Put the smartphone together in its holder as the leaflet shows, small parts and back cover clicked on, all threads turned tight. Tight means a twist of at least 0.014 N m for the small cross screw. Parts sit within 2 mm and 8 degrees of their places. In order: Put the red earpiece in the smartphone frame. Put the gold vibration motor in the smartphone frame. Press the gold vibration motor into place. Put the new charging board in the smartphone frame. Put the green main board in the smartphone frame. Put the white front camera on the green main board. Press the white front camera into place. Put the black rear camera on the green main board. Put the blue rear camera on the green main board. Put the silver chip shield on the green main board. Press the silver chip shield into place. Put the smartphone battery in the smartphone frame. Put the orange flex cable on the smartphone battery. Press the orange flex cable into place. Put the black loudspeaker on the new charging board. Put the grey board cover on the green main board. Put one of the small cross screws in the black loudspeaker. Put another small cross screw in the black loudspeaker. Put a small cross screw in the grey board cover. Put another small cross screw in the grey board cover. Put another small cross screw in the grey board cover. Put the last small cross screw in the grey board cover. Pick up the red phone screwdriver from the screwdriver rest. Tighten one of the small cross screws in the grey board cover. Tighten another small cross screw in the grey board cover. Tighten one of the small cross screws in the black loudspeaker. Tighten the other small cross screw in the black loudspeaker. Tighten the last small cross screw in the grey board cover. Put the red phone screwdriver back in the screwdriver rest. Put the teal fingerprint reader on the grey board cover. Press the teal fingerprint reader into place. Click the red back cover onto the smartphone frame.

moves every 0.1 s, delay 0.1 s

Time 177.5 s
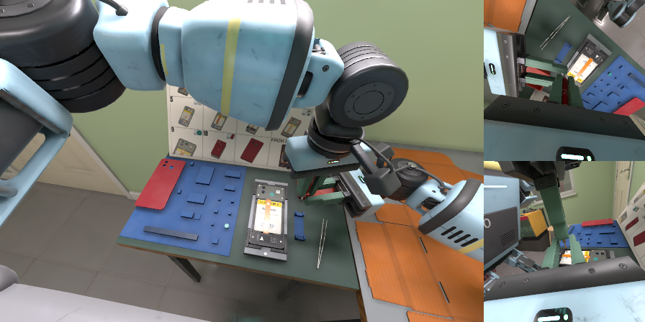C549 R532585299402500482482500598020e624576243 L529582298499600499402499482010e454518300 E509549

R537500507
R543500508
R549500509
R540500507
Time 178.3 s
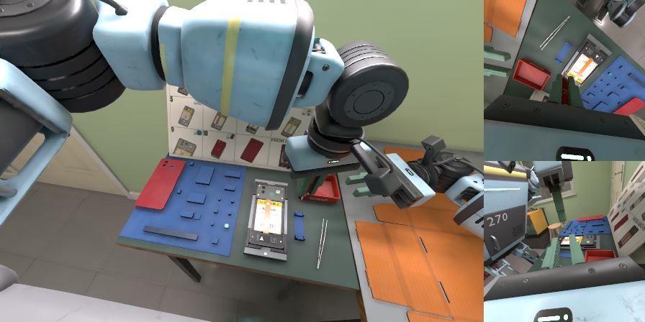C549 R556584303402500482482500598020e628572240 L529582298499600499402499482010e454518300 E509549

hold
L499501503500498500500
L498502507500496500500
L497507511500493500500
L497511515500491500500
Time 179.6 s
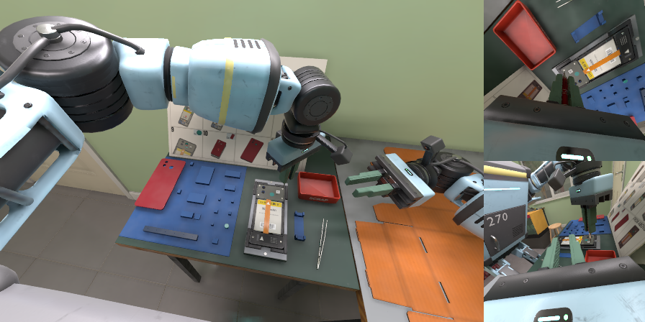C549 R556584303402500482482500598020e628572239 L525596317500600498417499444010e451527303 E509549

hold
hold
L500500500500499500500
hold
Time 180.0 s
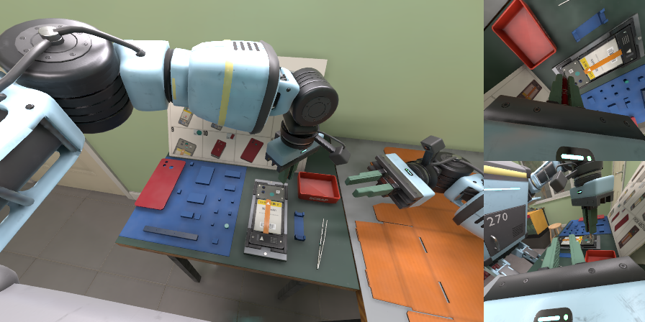C549 R556584303402500482482500598020e628572240 L525596317500600498417499444010e451528303 E509549

hold
L500504500
L500507499500505500500e502501500
L501506499500525500500e501502500
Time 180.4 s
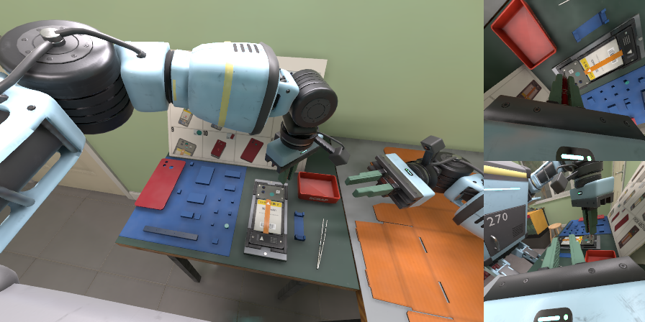C549 R556584303402500482482500598020e628572240 L525598317500600498417499444010e451528304 E509549

L501504500500547500500e500505501
L501504499500558500500e499508501
L501504499500560500500e498511502
L501504499499561500500e499511502
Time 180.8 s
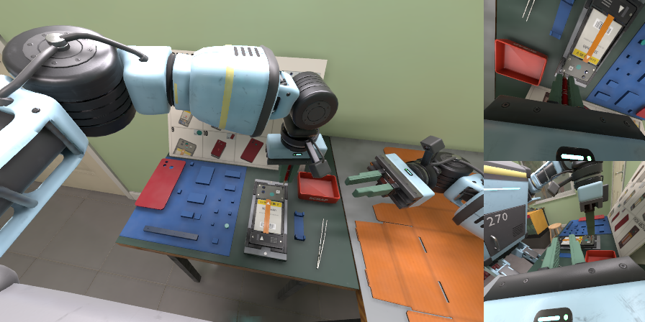C549 R556585303402500482482500598020e628573240 L525598317500600499400500509010e451529304 E509549

L501504499499561500500e498508501
L500504499499561500500e499507501
L500504498499561500500e500507501
L500504499500560500500e499507501
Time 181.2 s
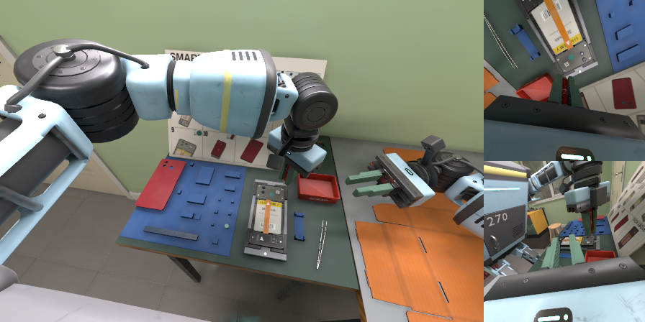C549 R556585303402500482482500598020e628572240 L525598317500600499446501584010e450532304 E509549

L499504499500560500500e498506501
L499504499499560500500e499507501
L499504499499560501500e501508501
L499504499500559501500e501508501
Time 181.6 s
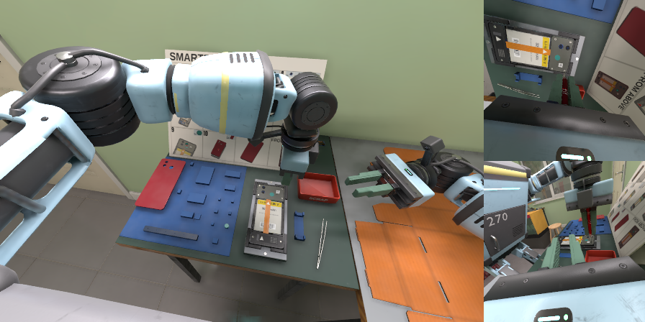C549 R556584303402500482482500598020e628572240 L525598317501600499532501595010e450534305 E509549

L499504499500558500500e500507501
L499504500499557500500e498503500
L499504500499558500500
L499504500500558500500
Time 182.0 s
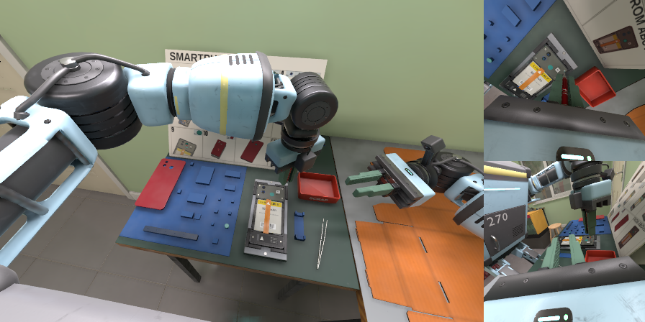C549 R556584303402500482482500598020e628572240 L525598317500600499593500537010e450536305 E509549

L499504500500557500500e500506501
L499504500500557500500e499502500
L499504500500557500500e498502500
L500504500499557500500e499504500
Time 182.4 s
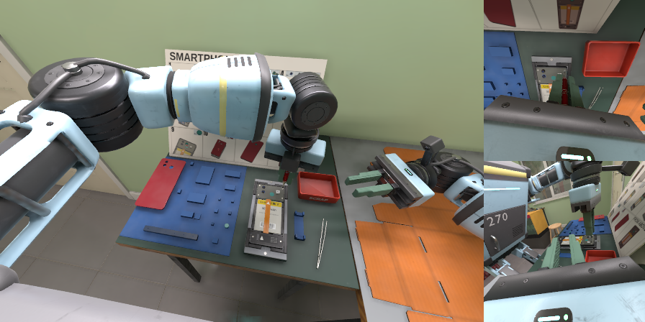C549 R556585304402500482482500598020e628573240 L525598317500600499589500455010e449538305 E509549

L500504500499558500500e501507501
L500502500500545500500e499503500
L500499500500522500500
L500497500500493500500
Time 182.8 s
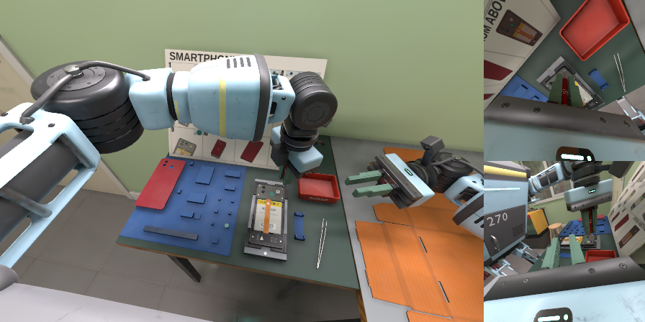C549 R556585304402500482482500598020e628573240 L525598317500600499537499407010e449539305 E509549

L500498499500465500500
L500498500500449500500e499496500
L500499500500444500500
L500499500500443500500
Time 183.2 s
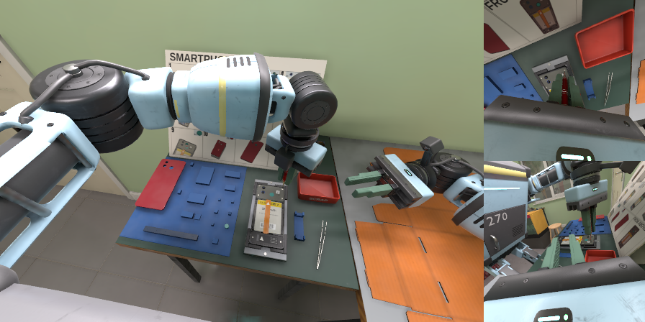C549 R556585303402500482482500598020e628572240 L525597317500600499580499440010e449537305 E509549

L501499499500443500500e500495499
L500500500500444500500
L500499500500443500500e501496500
L500501500500443500500
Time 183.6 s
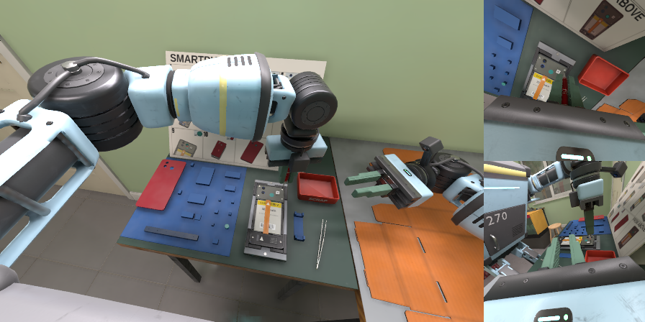C548 R556585304402500482482500598020e628573240 L525598317500600499598500521010e449537305 E509549

L501499500500443500500e501494499
L501499500500443500500
L500500500500442500500e502496500
L500501500499441500500
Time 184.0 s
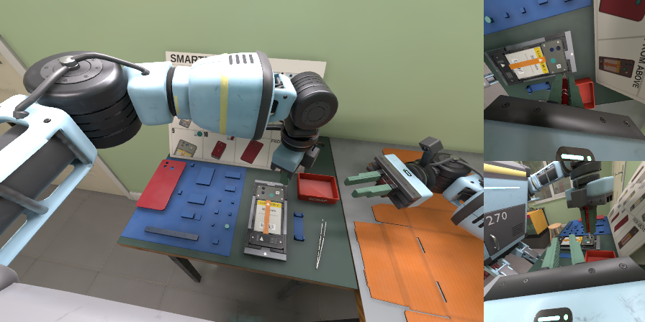C548 R556585304402500482482500598020e628572240 L525598317500600499548501588010e450535305 E509549

L501498501499440500500e502494499
L500497501500440500500
L500501500500440500500e503493499
L500502500500440500500
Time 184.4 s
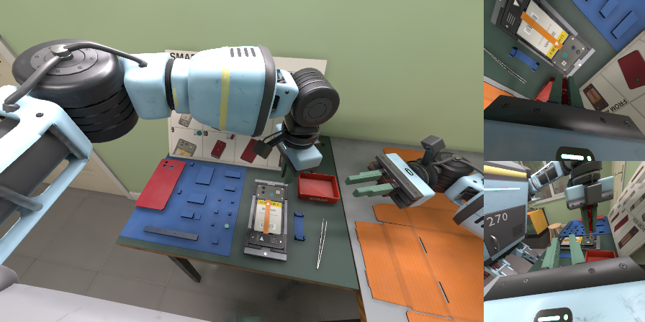C549 R556585303402500482482500598020e628572240 L525597317500600499451501587010e450532304 E509549

L500499501500440500500
L499499500500440500500e501492499
L499500501500441500500
L500499501500441500500e502492498
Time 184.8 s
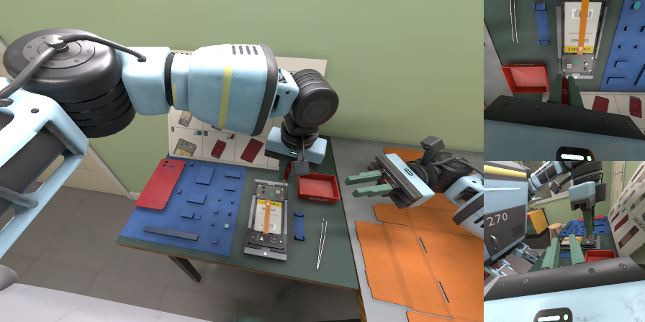C549 R556585304402500482482500598020e628573240 L525597317500600499401500517010e451529304 E509549

L500501500499440500500
L500499500500444500500e501492498
L500500500500465500500
L500499500500488500500
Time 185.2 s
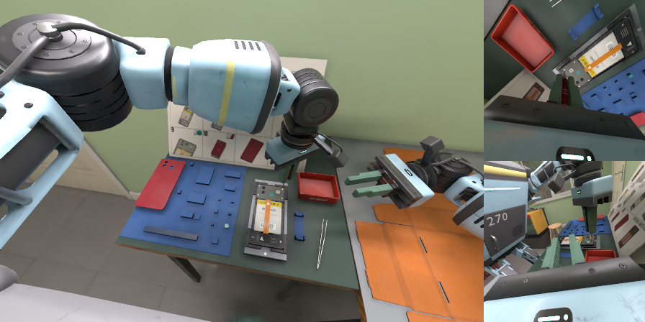C549 R556585303402500482482500598020e628572240 L525596317500600499415499448010e451527303 E509549

L500500500500498500500
hold
L500500500
hold
L500504500
L500508500500504500500
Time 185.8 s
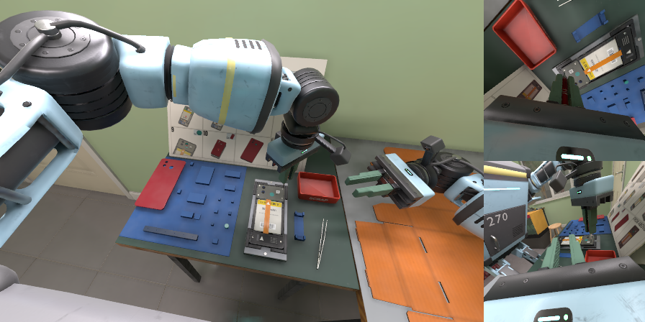C549 R556584303402500482482500598020e628572240 L525596317500600498417499444010e451526303 E509549

L500507500500525500500
L500504500500547500500e498506501
L500504500500558500500e499505502
L500504500500560500500e499507501
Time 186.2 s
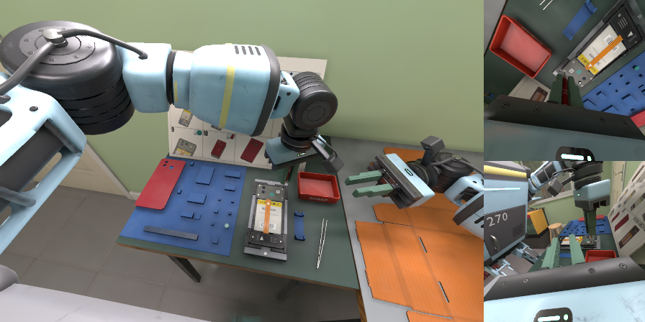C549 R556584303402500482482500598020e628572240 L525598317500600499403500476010e451528304 E509549

L500504500500561500500e499510502
L500504500500560500500e499511502
L500504499500560500500e499510502
L500504499500561500500e500506501
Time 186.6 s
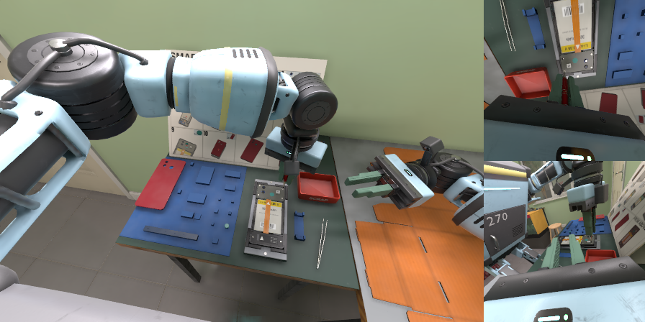C549 R556584303402500482482500598020e628573240 L525598317500600499428501569010e450532304 E509549

L500504499500561500500e500507501
L500504499499561500500e501508501
L500504499499560500500e500508501
L500504499500560500500e500507501
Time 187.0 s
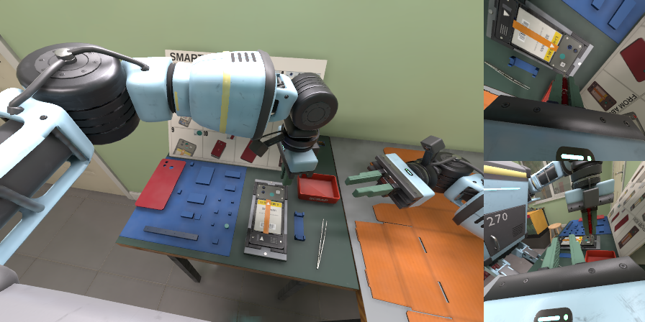C549 R556585303402500482482500598020e628572240 L525598317500600499499501600010e450533305 E509549

L499504499500559500500e500506501
L499504499499558500500e500506501
L499504499499558500500e500506501
L499504499500558500500e500506501
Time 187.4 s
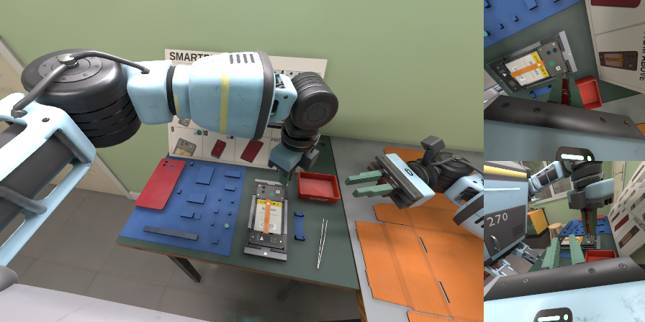C549 R556584303402500482482500598020e628572240 L525597316500600499583501556010e450535305 E509549

L499504499500558500500e498504500
L499504499499557500500e498504500
L499504500499557500500e501507501
L500504500499558500500e501507501
